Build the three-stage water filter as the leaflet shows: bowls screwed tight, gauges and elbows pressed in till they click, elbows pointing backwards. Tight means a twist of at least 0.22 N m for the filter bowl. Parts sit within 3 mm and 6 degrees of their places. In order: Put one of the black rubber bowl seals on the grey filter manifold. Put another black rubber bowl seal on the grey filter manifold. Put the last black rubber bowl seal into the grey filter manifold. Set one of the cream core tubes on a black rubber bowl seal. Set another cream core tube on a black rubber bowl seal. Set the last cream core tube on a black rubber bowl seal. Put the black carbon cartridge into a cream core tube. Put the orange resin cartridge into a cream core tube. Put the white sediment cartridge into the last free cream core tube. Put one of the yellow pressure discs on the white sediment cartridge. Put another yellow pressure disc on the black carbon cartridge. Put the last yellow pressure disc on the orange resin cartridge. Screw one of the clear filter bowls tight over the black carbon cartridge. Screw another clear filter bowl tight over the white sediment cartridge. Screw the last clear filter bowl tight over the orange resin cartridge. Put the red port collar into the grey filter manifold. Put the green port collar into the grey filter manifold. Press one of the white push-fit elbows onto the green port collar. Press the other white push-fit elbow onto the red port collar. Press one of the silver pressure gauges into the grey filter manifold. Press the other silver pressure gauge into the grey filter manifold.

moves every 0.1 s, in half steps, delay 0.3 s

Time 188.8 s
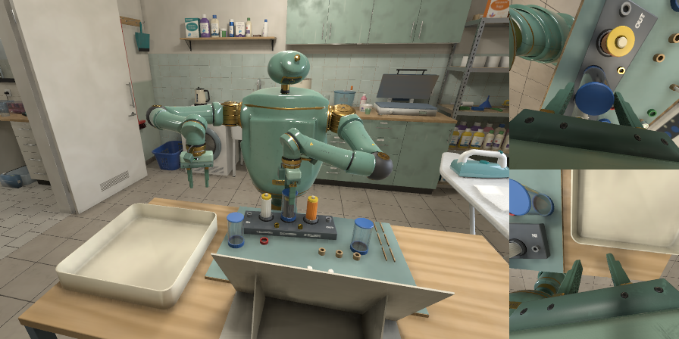C524 R448615466501600500401501486045e399561519 L530626461500600500519500402070e599586448

L502498502500384502500
L502498502502384502500
L500498500502384500500
L500500500500382500500e499466496
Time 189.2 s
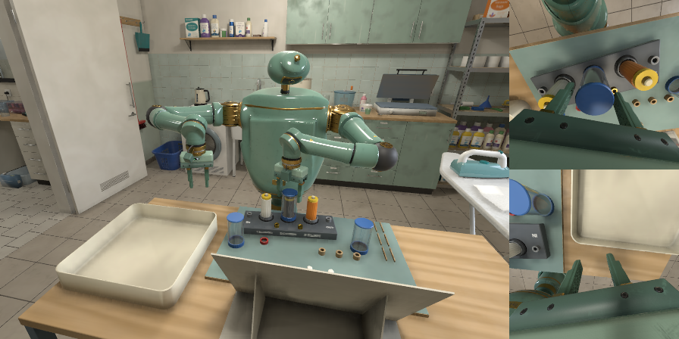C524 R448615466501600500401501486045e399561519 L530626461500600500587500451070e600578446

L500500502500384500500
L502498502500384502500
L502498500500384502500
L502498502502384500500e496468501
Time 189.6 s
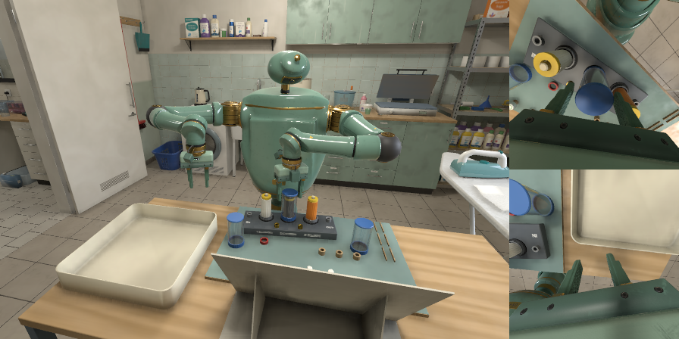C524 R448616466501600500401501486045e399561519 L530626460500600500593500536070e600570445

L500498502502384500500
L500500502500384500500
L500500500500384500500
L500498500500384502500
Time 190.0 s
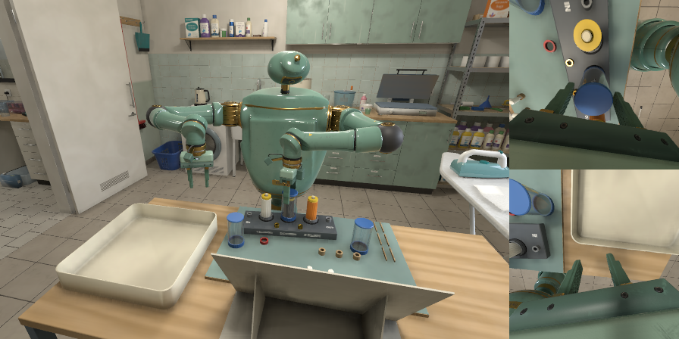C524 R448615466501600500401501486045e399561519 L530626461500600500542501591070e600562445

L502498500500384502500e495466505
L502498502500382500500
L500498502500382500500
L500498502500384500500
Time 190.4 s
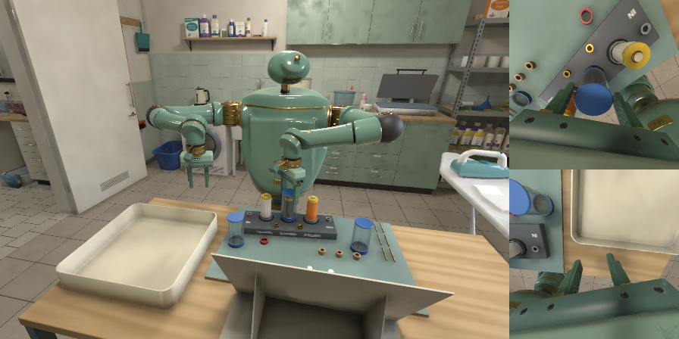C524 R448615466501600500401501486045e399561519 L530626461500600500457500590070e598553445

L502498502500384502500e492466508
L502498500500392502500
L500500500500406500500
L500500500500442500500
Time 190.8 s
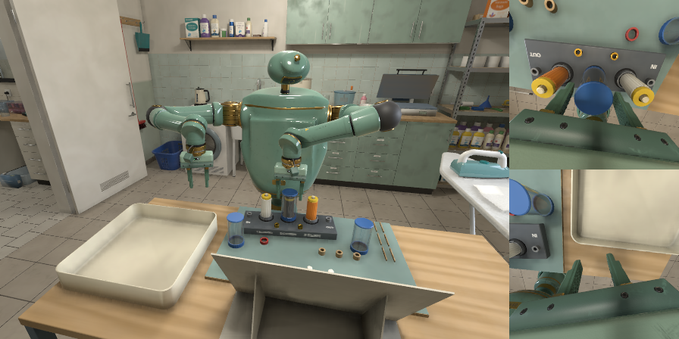C524 R448615466501600500401501486045e399561519 L530626461501600500401501513070e596544447

hold
L502498500500498500500
hold
L500498502500500500497
